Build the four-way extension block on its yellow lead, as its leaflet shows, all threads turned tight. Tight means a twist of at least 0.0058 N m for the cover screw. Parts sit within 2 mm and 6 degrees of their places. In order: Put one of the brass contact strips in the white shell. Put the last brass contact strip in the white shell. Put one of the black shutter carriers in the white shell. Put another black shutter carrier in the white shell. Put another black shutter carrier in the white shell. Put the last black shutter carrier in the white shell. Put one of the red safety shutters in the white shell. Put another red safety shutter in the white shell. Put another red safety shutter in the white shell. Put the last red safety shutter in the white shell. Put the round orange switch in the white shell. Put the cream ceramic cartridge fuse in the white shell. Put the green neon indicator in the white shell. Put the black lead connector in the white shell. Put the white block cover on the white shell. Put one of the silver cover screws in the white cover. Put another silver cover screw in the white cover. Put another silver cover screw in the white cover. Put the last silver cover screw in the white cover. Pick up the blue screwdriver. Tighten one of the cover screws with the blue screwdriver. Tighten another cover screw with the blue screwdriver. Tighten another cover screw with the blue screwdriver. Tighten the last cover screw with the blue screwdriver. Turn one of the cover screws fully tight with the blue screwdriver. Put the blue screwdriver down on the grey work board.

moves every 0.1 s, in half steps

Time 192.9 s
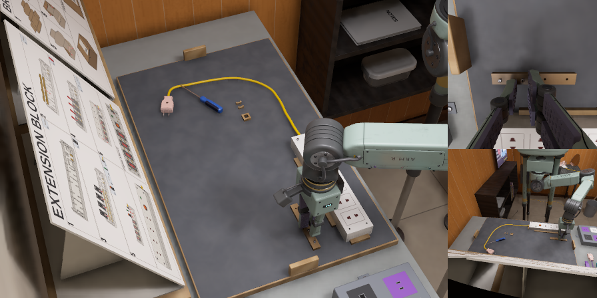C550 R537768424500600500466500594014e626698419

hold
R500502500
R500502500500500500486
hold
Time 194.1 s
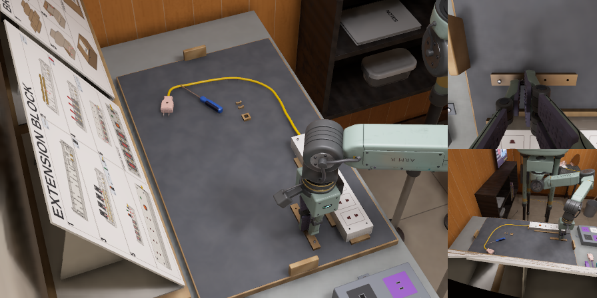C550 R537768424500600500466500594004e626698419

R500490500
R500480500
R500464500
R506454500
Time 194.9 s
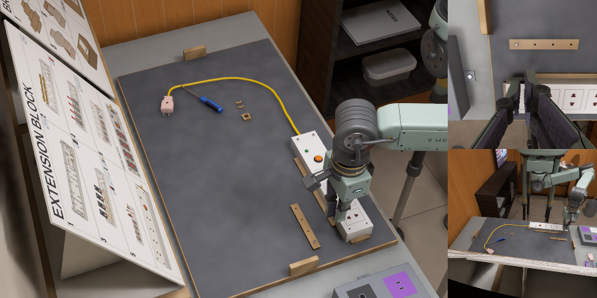C550 R551755423500600500466500594004e639693424

R563510494
R531526498
R509524501
R502510499
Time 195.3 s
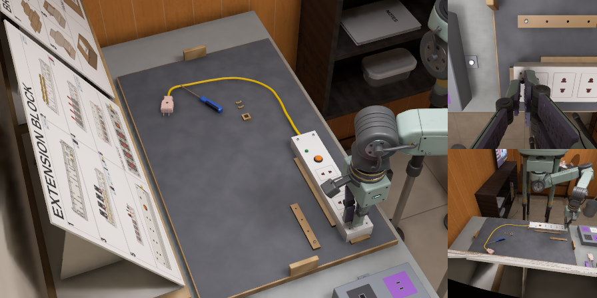C550 R557759423500600500466500594004e648694426

hold
hold
R497502497
R496504493
R496506493
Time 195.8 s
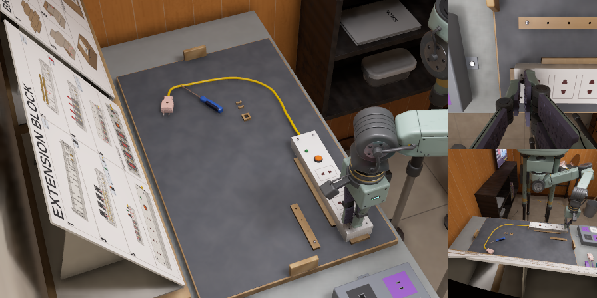C550 R557759422500600500466500594004e647695425

R497506497500506500500
R499508498500542500500
R501508496500582500500
R500506494500604500500
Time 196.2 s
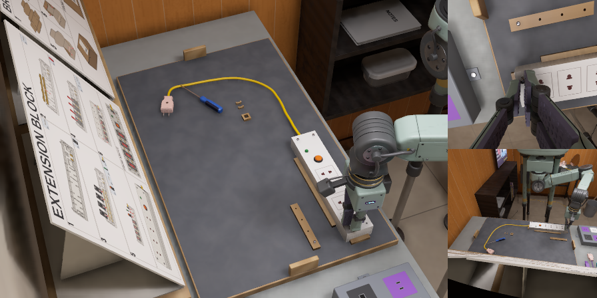C550 R556761421500600500494500600004e647698424

R499502496500594500500
R500500500500524500500
R501500504500444500500
R502502506500400500500
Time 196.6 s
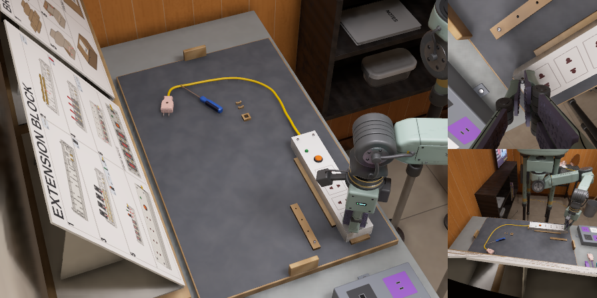C550 R556761421500600500513500599004e647700424

R500506506500406500500
R500504500500480500500
R501502497500544500500
R499500498500514500500
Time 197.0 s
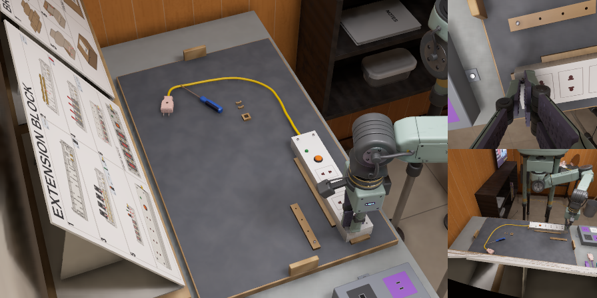C550 R557762421500600500491500600004e647698424

R499500503500450500500
R499500503500446500500
R501500502500476500500
hold
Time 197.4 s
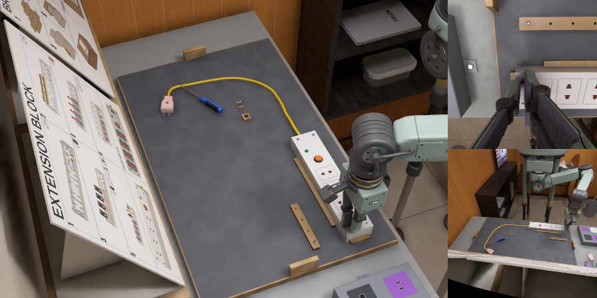C550 R556762422500600500466500594004e647696425

hold
R500506500
R500510500500504500500
R499508498500528500500
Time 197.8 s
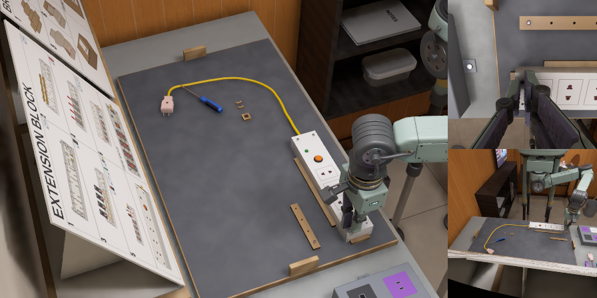C550 R557763422500600500467500594004e647696425

R501504496500558500500
R500502494498590501500
R500502494498612501500
R498502494498620501500
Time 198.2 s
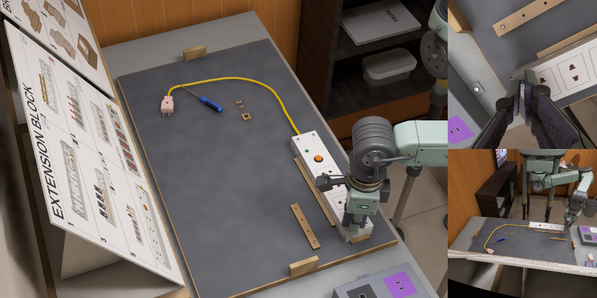C550 R556763421500600500523500597004e647701423

R498502494500620500500
R496502495500618500500
R495502497500620500500
R495502497500620500500
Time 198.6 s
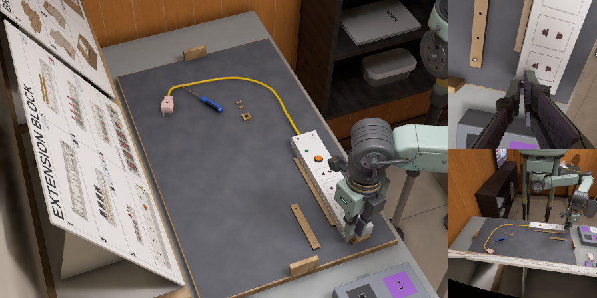C550 R556763420500600500589500546004e646708421

R496502499500618500500
R494502500500620500500
R494502502500612500500
R496502501500570500500
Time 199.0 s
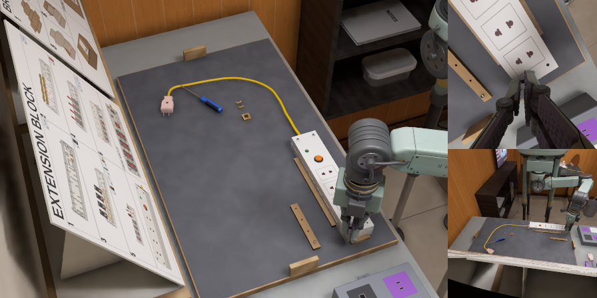C550 R554763420500600500594500466004e644712420

R498502501500530500500
hold
hold
R500502500500498500510
